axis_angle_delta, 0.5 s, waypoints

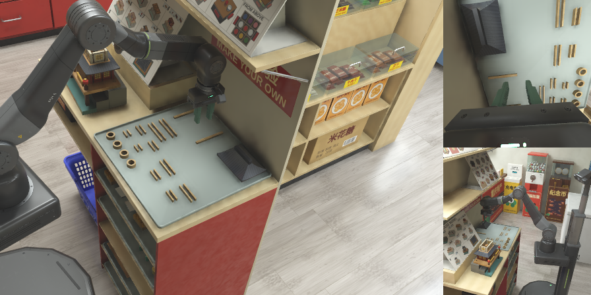R 658 -213 148, 0 0 -100, -98 20 0, 36. Base. Camera -240 -1009 1179, 57 44 -69, 70 -70 12

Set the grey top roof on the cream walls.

position: 5.6 -14.9 -4.7; rotation: -0.12 -0.12 0.99 1.2
